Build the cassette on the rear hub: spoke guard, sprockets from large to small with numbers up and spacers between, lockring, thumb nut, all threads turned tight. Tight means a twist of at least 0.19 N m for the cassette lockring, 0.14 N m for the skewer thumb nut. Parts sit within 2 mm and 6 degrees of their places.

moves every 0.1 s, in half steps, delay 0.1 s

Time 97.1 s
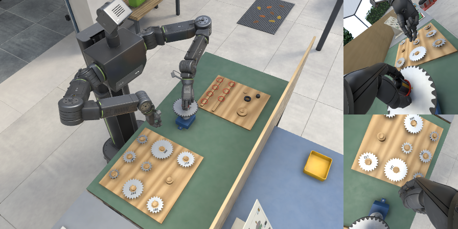C551 R472775460565562545449579465000t520561589i518569605m502566607r492527557l483528551e389707427 L503778495501600497506503600042t513488604i520434605m505433605r492466551l482466546e530725589

R445592409491516514500e461554482 L498442501t500504500i500496500m500497500r500500502l500500501
R444594408491516514500e458562481 L499424503m500497500
R445590409491516514500e459572483 L505414509r500500503l500500501
R449582416491516514500e464560488 L515416519r500501503l501501503
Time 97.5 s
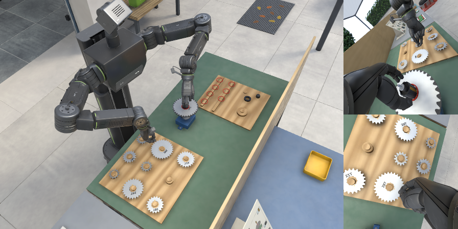C551 R465788447564567538442574466000t520561589i518569605m502566607r492527557l483528551e382716425 L504768495501600496506504600048t513491604i520430605m505430605r492466553l482466547e529720590

R459566431492512511500 L541440542500498500500
R469550451493510508500 L567466566503496501500
R482530471 L589488586l500500501
L600498598503496501500
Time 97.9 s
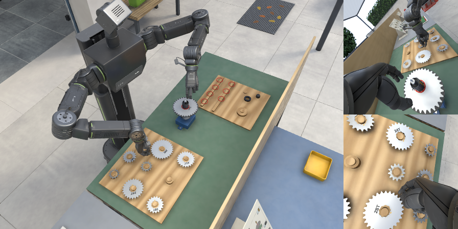C551 R459798438562571532436570468000t520561589i518569605m502566607r492527557l483528551e378722424 L512761503501600497504503600049t513491604i520430605m505430605r492467555l482467550e527721601

L605502603503496501500
L605502603503496501500e462528586
L599502597504496500500e465522571
L590502588e468514555
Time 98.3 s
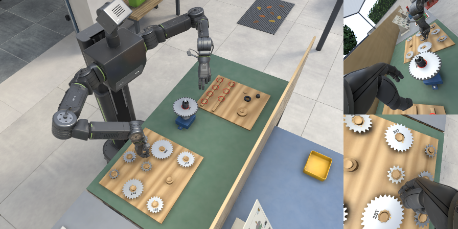C551 R459798437562572531436569467000t520561589i518569605m502566607r492527557l483528551e378722424 L529761519500600498502502600049t513491604i520430605m505430605r492467555l482467550e521726616

L572502571e478514539
L553502553503498501500
L531502533
hold
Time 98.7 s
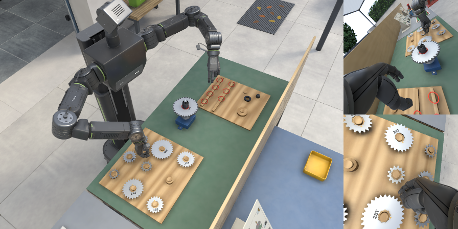C551 R459798437562572531436569467000t520561589i518569605m502566607r492527557l483528551e378722424 L539761528500600499501501600049t513491604i520430605m505430605r492467555l482467550e518728621

hold
hold
hold
L498498501
hold
R498500501 L498498501
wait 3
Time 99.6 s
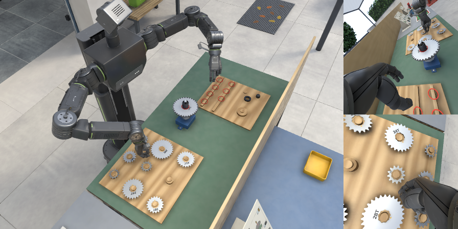C551 R459799437562572531436569468000t520561589i518569605m502566607r492527557l483528551e379722424 L540761529500600500501500600049t513491604i520430605m505430605r492467555l482467550e517728621

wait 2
R502508504
R507516505
R511526508
R513528507
R508528507
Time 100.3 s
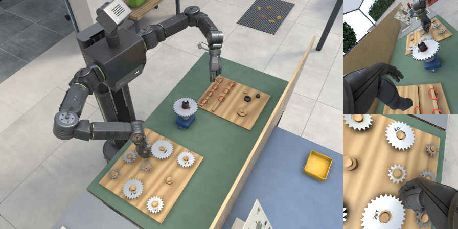C551 R460801438562572531436569468000t520561589i518569605m502566607r492527557l483528551e381723423 L540761529500600500501500600049t513491604i520430605m505430605r492467555l482467550e517728621

R505524504
R501516502
R498508501
hold
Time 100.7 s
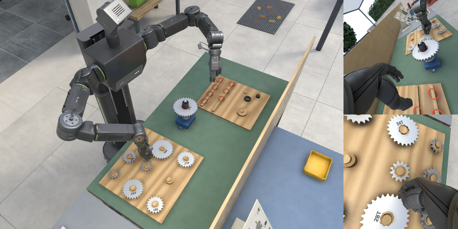C551 R461805438562572531436569468000t520561589i518568605m502566607r492527557l483528551e383724423 L540761529500600500501500600049t513491604i520430605m505430605r492467555l482467550e517728622

Ri499502500
Ri499503500
Ri499504500
Ri499505501
R506500506i500506501
R514498509i500507500
R520498512502500499500i501508499
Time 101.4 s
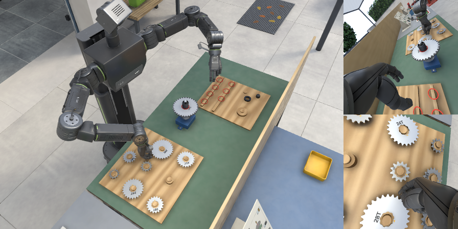C551 R462805438562572531436569467000t520561589i517568606m502566607r492527557l483528551e384724423 L540761529500600500501500600049t513491604i520430605m505430605r492467555l482467550e517728621

R524500515503500496500
R524500515504500491500i502505499
R524498515507500487500i501503500
R523498513508500485500i501500500
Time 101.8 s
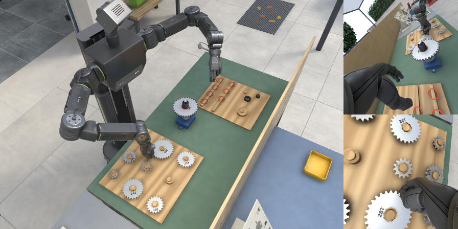C551 R465804440563571532437571468000t520561589i518571605m502566607r492527557l483528551e386725423 L540761529500600500501500600049t513491604i520430605m505430605r492467555l482467550e517728621

R519498510508500485500i500498501
R513498507i499496501
Ri498494501
Ri497494501
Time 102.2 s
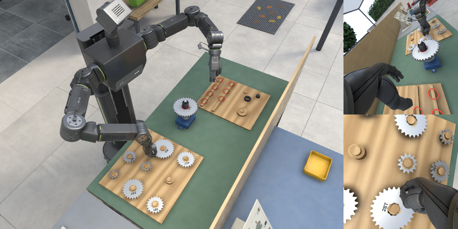C551 R468804441568565534442576471000t520561588i518571605m502566607r492527557l483528551e386726423 L540761529500600500501500600049t513491604i520430605m505430605r492467555l482467550e517728621

Ri497492501
Ri498491500
Rt500501499i500491499
Ri501494499
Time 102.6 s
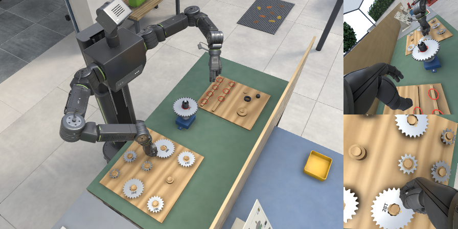C551 R469804441568564534443576471000t519560590i516569606m502566607r492527557l483528551e386726423 L540761529500600500501500600049t513491604i520430605m505430605r492467555l482467550e517728621

Ri502493499m502496499
Ri501487499
Ri501487498
Ri501487498m500497498
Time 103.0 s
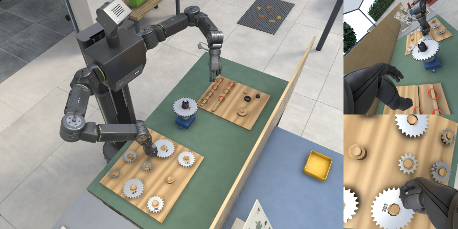C551 R468804441569564534443577471000t519559590i519566605m503564606r492527557l483528551e386726423 L540761529500600500501500600049t513491604i520430605m505430605r492467555l482467550e517728622

Ri500487498m500496498
Rt499503498m500495497
Rm500494498
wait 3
R500498504503500496500
R499496503504500491500
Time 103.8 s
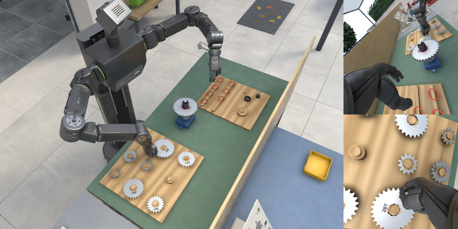C551 R468804441569564534443577471000t520559590i519565605m503563605r492527557l483528551e385726423 L540761529500600500501500600049t513491604i520430605m505430605r492467555l482467550e517728621

R496494502509500484500
R493492499511500478500
R490492498513500473500m500499500
R490490498514500472500m500498500
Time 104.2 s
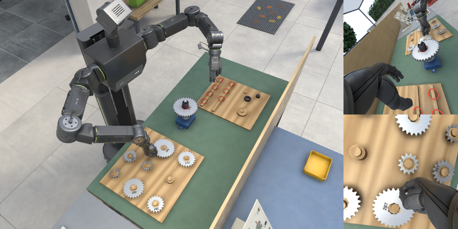C551 R468803441575555537451584475000t519559590i519564605m503564605r492527557l483528551e379728423 L540761529500600500501500600049t513491604i520430605m505430605r492467555l482467550e517728622

R492482498512500476500m501496500
R493474499509500484500t499504497m501494499
R496466500i500489498m501491498
R496464502t499505496m500490497
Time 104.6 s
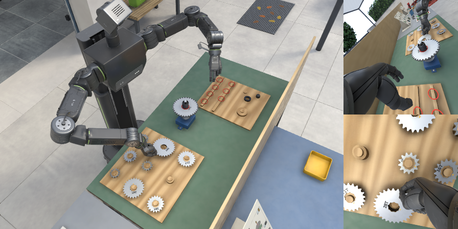C551 R467799441580545540460589480000t519558591i519563605m504564606r492527557l483528551e373730423 L540761529500600500501500600049t513491604i520430605m505430605r492467555l482467550e517728622

R498472501501500497500
hold
R498492501
hold
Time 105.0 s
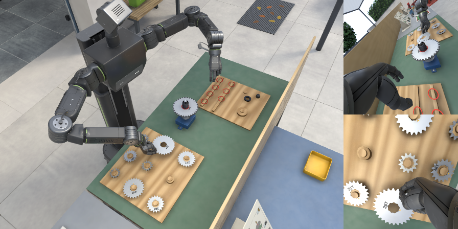C551 R467796441580544540461590481000t519558591i519563605m503563606r492527557l483528551e372729424 L540761529500600500501500600049t513491604i520430605m505430605r492467555l482467550e517728622

hold
hold
R502486508
R509470518499498498500e509482500
R520446533501496497500e518472500
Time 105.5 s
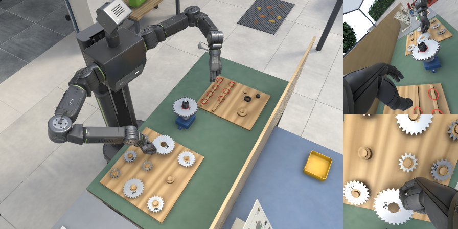C551 R468794442580544540461590480000t519558591i519563605m503563606r492527557l483528551e372728424 L540761529500600500501500600049t513491604i520430605m505430605r492467555l482467550e517728621

R530426548500492496500
R538406559500492496500
R543394568502490495500
R548386572502490495500
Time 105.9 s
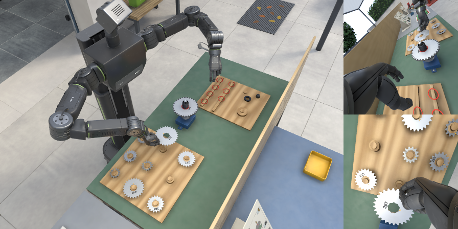C551 R475779452580542544464591479000t519558591i519563605m503562606r492527557l483528551e376722424 L540761529500600500501500600049t513491604i520430605m505430605r492467555l482467550e517728621

R547384575502490495500
R549388578502490495500e558442512
R552396581501490493500
R554422584
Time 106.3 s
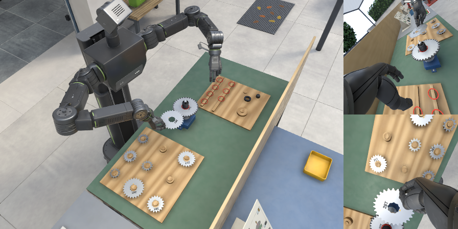C551 R482764462578540548467592477000t519558591i519563605m503562606r492527557l483528551e385714425 L540762529500600500501500600049t513491604i520430605m505430605r492467555l482467550e517728621

R554448589501494497500
R555476591
R555496591
R551508586e591476531
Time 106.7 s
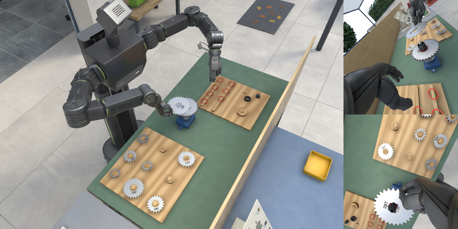C551 R491758476577539549468592477000t519558591i519563605m503562606r492527557l483528551e399708428 L540761529500600500501500600049t513491604i520430605m505430605r492467555l482467550e517728621

R543516577
R529524555
R515534533
R506540515
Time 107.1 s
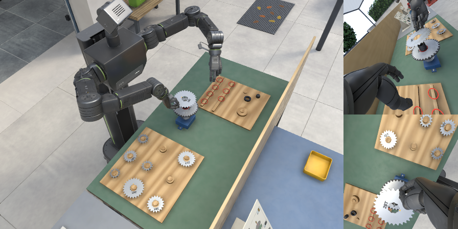C551 R497761486577539550468592477000t519558591i519563605m503562606r492527557l483528551e410706432 L540762529500600500501500600049t513491604i520430605m505430605r492467555l482467550e517728622

R500540504
R498528501
hold
hold
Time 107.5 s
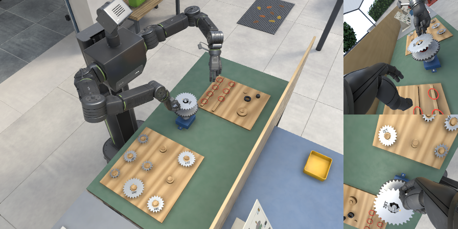C551 R498767487577539550469592477000t519558591i519563605m503562606r492527557l483528551e412708432 L540761529500600500501500600049t513491604i520430605m505430605r492467555l482467550e517728622

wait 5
R495498498
hold
hold
hold
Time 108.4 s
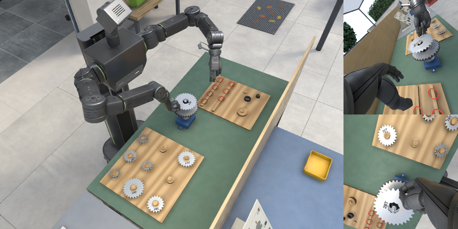C551 R498767487577539550469592477000t519558591i519563605m503562606r492527557l483528551e411708432 L540761529500600500501500600049t513491604i520430605m505430605r492467555l482467550e517728622

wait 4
R496502502499500498500
R495506503500500496500
R495508503
hold
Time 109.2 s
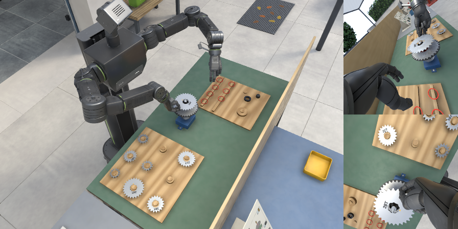C551 R498768487578538550470592477000t519558591i519563605m503562606r492527557l483528551e411708432 L540762529500600500501500600049t513491604i520430605m505430605r492467555l482467550e517728622

R496506500499500498500
hold
R496504502
R496504502
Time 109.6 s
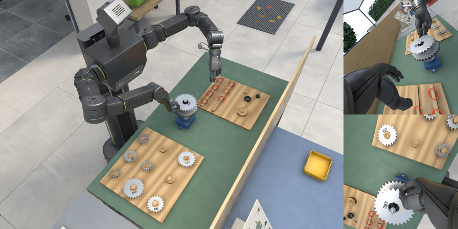C551 R497769487578538549470592476000t519558591i519563605m503562606r492527557l483528551e412709432 L540761529500600500501500600049t513491604i520430605m505430605r492467555l482467550e517728622

R496502500
R496502497
hold
R499500498
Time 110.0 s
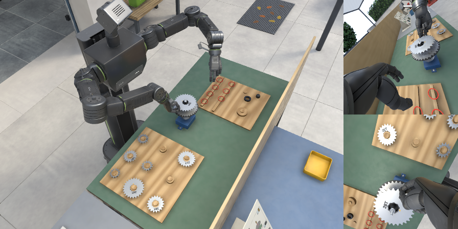C551 R497769487578538549470592476000t519558591i519563605m503562606r492527557l483528551e412709432 L540761529500600500501500600049t513491604i520430605m505430605r492467555l482467550e517728622

R500500500
R499502503
R497502504
R495502503
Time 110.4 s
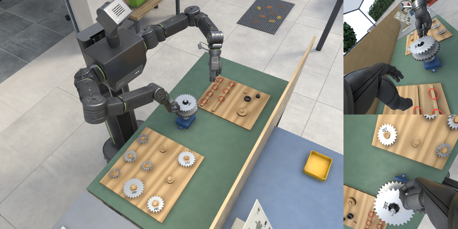C551 R497770487578538549470592476000t519558591i519563605m503562606r492527557l483528551e412709432 L540761529500600500501500600049t513491604i520430605m505430605r492467555l482467550e517728622

R496502500
R497504499
R497504499
R497504499
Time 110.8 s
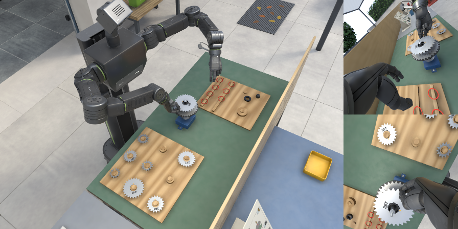C551 R497770487578538549470592476000t519558591i519563605m503562606r492527557l483528551e412709432 L540762529500600500501500600049t513491604i520430605m505430605r492467555l482467550e517728622

hold
hold
hold
R498500501497500504500
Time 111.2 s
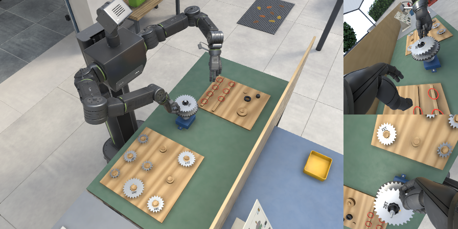C551 R497771487578538549470592476000t519558591i519563605m503562606r492527557l483528551e412710432 L540761529500600500501500600049t513491604i520430605m505430605r492467555l482467550e517728622

R499502503495500507500
R500504504492500511500
R502506504490500515500
R502504504490500515500
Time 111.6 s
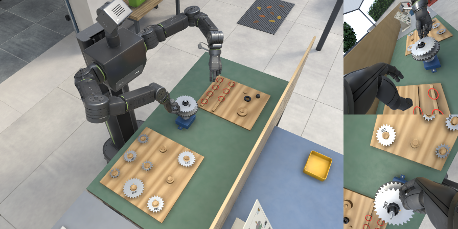C551 R498772487575545548464589472000t519558591i519563605m503562606r492527557l483528551e415708434 L540761529500600500501500600049t513491604i520430605m505430605r492467555l482467550e517728622

R502504504491500514500
R499502503
hold
hold
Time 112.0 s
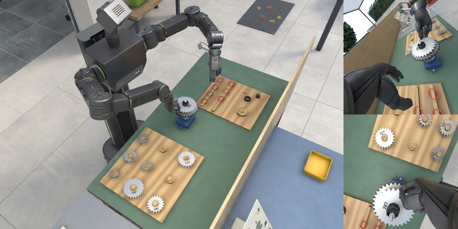C551 R498773488573550546460586469000t519558591i519563605m503562606r492527557l483528551e417707435 L540761529500600500501500600049t513491604i520430605m505430605r492467555l482467550e517728622

hold
Rt499498501i500506500m500507500
Rt497495504i500511500m500510500
Rt496494505i500511500m500510500
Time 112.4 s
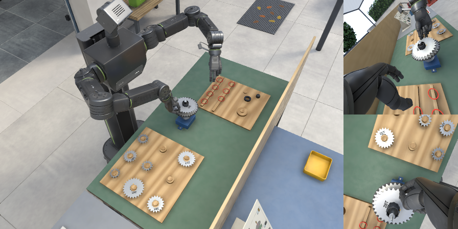C551 R498773488573550546460586469002t517555593i519571605m503569606r492527557l483528551e418707435 L540761529500600500501500600049t513491604i520430605m505430605r492467555l482467550e517728622

Rt498497502i500506499
Rt501502498i500498500
Ri500495500
Rt502503498m500503500
Ri500497500m500502500
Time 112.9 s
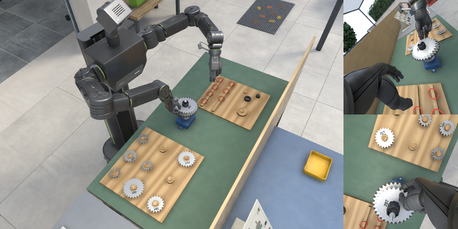C551 R498772488573550546460586469002t517555592i519571605m503570606r492527557l483528551e418707435 L540761529500600500501500600049t513491604i520430605m505430605r492467555l482467550e517728621

Ri500497500
Ri500496500m500501500
Ri500495500
R497500499500500500500m500502501
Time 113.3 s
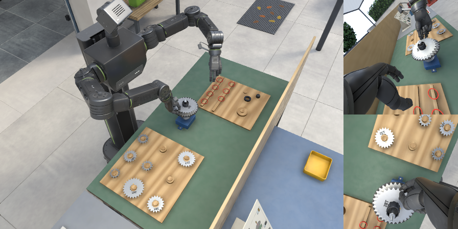C551 R498773488573550546460586470000t518557592i520568605m504568606r492527557l483528551e418707435 L540761529500600500501500600049t513491604i520430605m505430605r492467555l482467550e517728621

Ri500497501
Ri500499501m499503501
Ri500501500m499504500 L498500501
R491500496i500502499 L503512501499496498500
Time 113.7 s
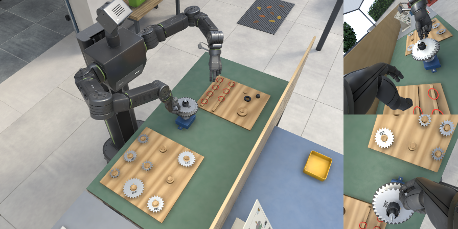C551 R498773488573550546460586470000t518557592i520568606m503568607r492527557l483528551e418707435 L540761529500600500501500600049t513491604i520430605m505430605r492467555l482467550e517728621

R483500489i500503498m500504499 L510526502499490498500
R475500484m501505499e476494490 L517548502499482498500
R471498479i500501500 L527570504500476500500
R466494475i500499501m502505500 L536592504497468499500
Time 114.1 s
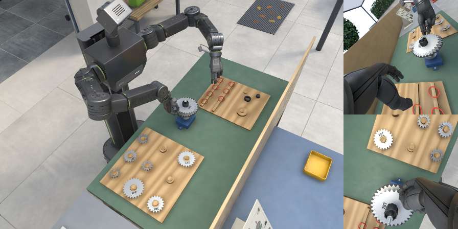C551 R495773486573550546460586469001t518557592i520571604m504571605r492527557l483528551e415707434 L543768529500600499493501600049t513491604i520430605m505430605r492467555l482467550e517730622

R463488472i500498501m501502500 L544608506497464499500
R453480466m500498500 L547618507497460499500
R443472458i499499500m499497500 L548620509497460499500
R437468450499496507500i498500500m499497500 L544612506499462498500
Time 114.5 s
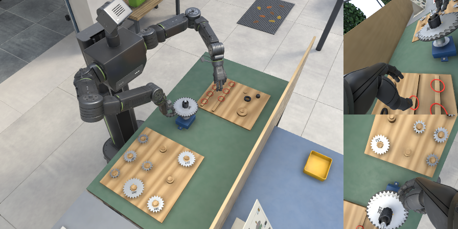C551 R489770480573550546460586470001t518557592i520569605m504571605r492527557l483528551e406706431 L550786530500600498473502596049t513491604i520430605m505430605r492467555l482467550e517732622

R437468445498490513500 L540602506498466496500
R444472451497488515500 L532582505498472496500
R456478460499488514500 L524562503499478498500
R471486475498492510500 L513536502
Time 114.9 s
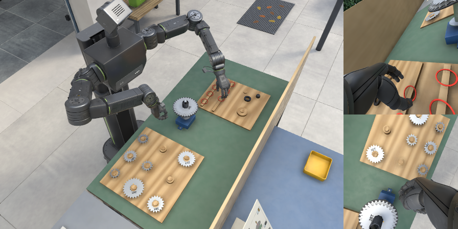C551 R479766472567556549455583466000t518557592i518569605m504570605r492527557l483528551e395706428 L557801531501600498456502590049t513491604i520430605m505430605r492467555l482467550e519735619

L505518502
L501506502499498498500
hold
L498498501
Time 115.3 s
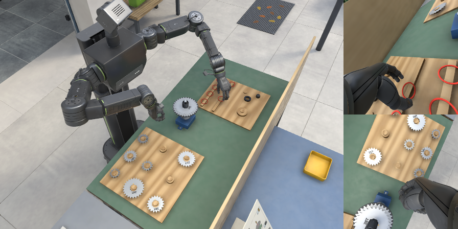C551 R478765471565557550455582465000t518557592i518569605m504570605r492527557l483528551e394707428 L557803531501600498455503589049t513491604i520430605m505430605r492467555l482467550e519735619

hold
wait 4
L497508499
L496520497e510498488
L496528497
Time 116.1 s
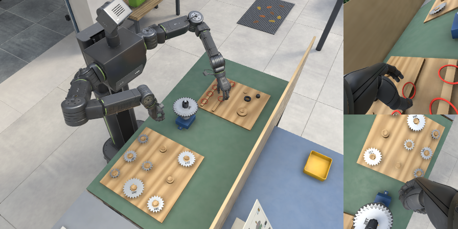C551 R478765471565557550454582465000t518557592i518569605m504570605r492527557l483528551e394707428 L557803531501600497455503589049t513491604i520430605m505430605r492467555l482467550e520735618

L496530497
L497522499
hold
hold
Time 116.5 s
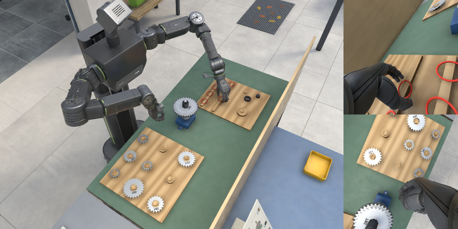C551 R478765471565557550454582465000t518557592i518569605m504570605r492527557l483528551e394707428 L557808531501600497455503589049t513491604i520430605m505430605r492467555l482467550e521736617

hold
hold
Lt500495500i500505500m500505500
hold
Lt500495500i500505500m500505500
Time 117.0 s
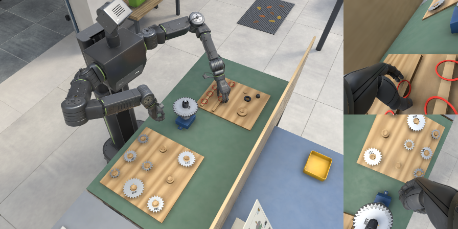C551 R478765471565557550454582465000t518557592i518569605m504570605r492527557l483528551e393707428 L557808531501600497455503589044t513489604i520433605m505432605r492467555l482467550e521736617

Li500501500m500501500
Lt500496500i500502500m500502500r500499498l500500498
Lt500496500r500500498
Lt500496500i500503500m500502500r500500498l500500498
Lt500496499m500503499r500500498l500500498
Lt500495499
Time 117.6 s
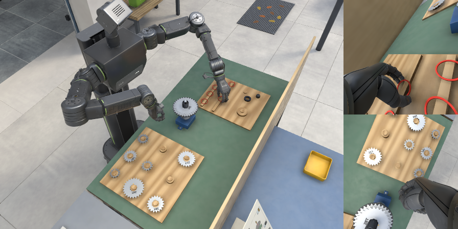C551 R478765471565557550454582465000t518557592i518569605m504570605r492527557l483528551e393707428 L557808531501600497455503589037t513485605i520436605m505435605r492466553l482467548e521736617

Ll500499499
L498492501i499503500r499499499
L498480501
L498468501
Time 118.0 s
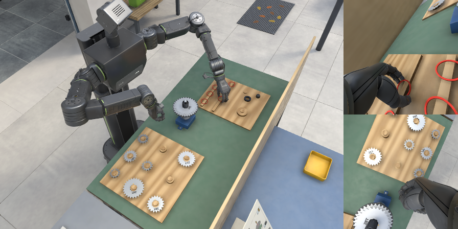C551 R478765471565557550454582465000t518557592i518569605m504570605r492527557l483528551e394707428 L557807531501600497455503589037t513485604i520436606m505436605r491466551l482466547e521736617

L496462500
L496466500
hold
hold
